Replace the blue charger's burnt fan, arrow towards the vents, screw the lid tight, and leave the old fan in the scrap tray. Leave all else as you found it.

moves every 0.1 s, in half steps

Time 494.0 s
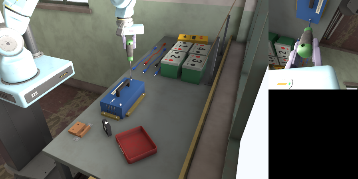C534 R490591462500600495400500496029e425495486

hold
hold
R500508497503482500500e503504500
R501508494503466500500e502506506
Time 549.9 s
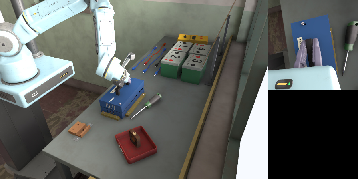C534 R491625448531571563589501455014e459534475

hold
hold
hold
hold
hold
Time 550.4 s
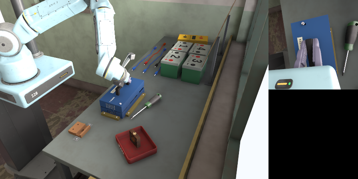C534 R491625448531571563589501455014e459534475

hold
hold
hold
hold
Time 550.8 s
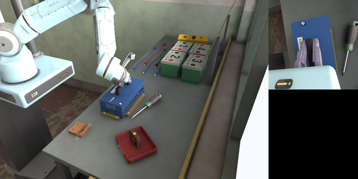C534 R491625448531571563589501455014e459534475

hold
hold
hold
hold
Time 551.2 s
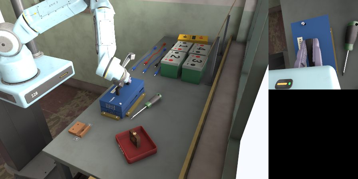C534 R491625448531571563589501455014e459534475

hold
hold
hold
hold
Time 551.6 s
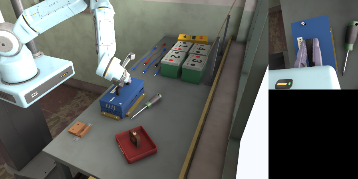C534 R491625448531571563589501455014e459534475

hold
hold
hold
hold
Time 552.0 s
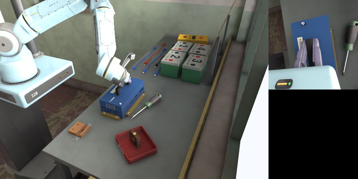C534 R491625448531571563589501455014e459534475

hold
hold
hold
hold
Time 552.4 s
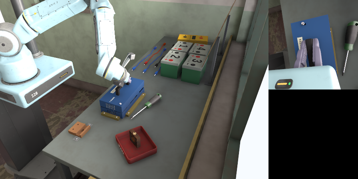C534 R491625448531571563589501455014e459534475

hold
hold
hold
hold
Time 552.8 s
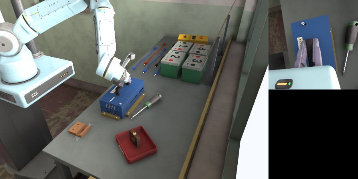C534 R491625448531571563589501455014e459534475

hold
hold
hold
hold
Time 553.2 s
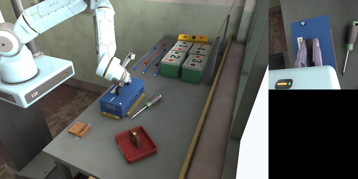C534 R491625448531571563589501455014e459534475

hold
hold
hold
hold
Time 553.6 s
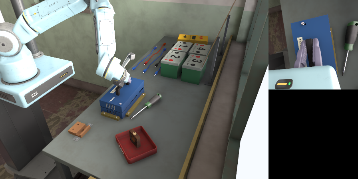C534 R491625448531571563589501455014e459534475

hold
hold
hold
hold
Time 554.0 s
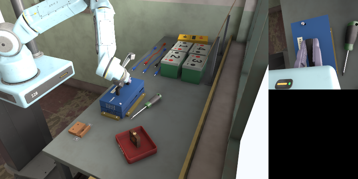C534 R491625448531571563589501455014e459534475

hold
hold
hold
hold
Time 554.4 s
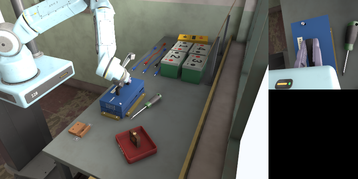C534 R491625448531571563589501455014e459534475

hold
hold
hold
hold
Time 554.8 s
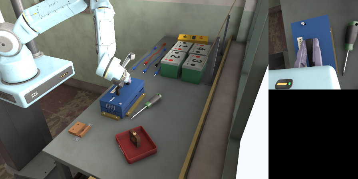C534 R491625448531571563589501455014e459534475

hold
hold
hold
hold
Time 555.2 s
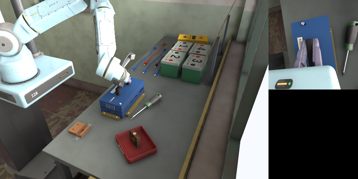C534 R491625448531571563589501455014e459534475

hold
hold
hold
hold
hold
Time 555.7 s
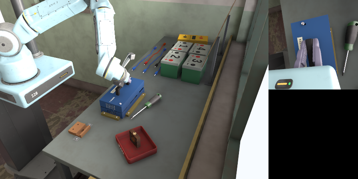C534 R491625448531571563589501455014e459534475

R500494500
R500488500498498501500
R500480500
R500472500
